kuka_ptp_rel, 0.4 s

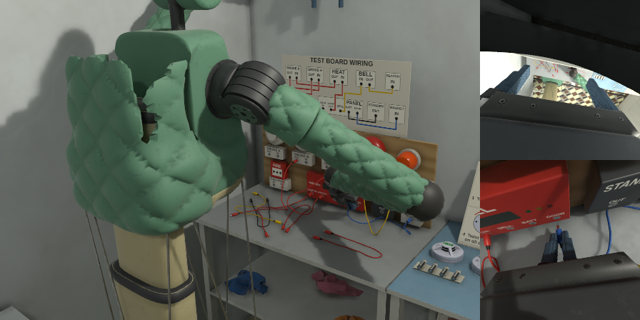R joints 41 41 -76 104 15 -65 72, 752 -159 52, 59 0 -81, 0 -100 0, 11. L joints 125 18 -108 68 123 -97 47, 884 35 812, 0 0 -100, 0 -100 0, 110. Torso joints 922. Camera -861 -1031 921, 70 63 -34, 65 -76 -6

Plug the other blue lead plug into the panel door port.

R: PTP_REL {A1 -0.01, A2 -0.28, A3 0.13, A4 -0.71, A5 0.07, A6 0.38, A7 -0.28}
R: GRIP(0.2)
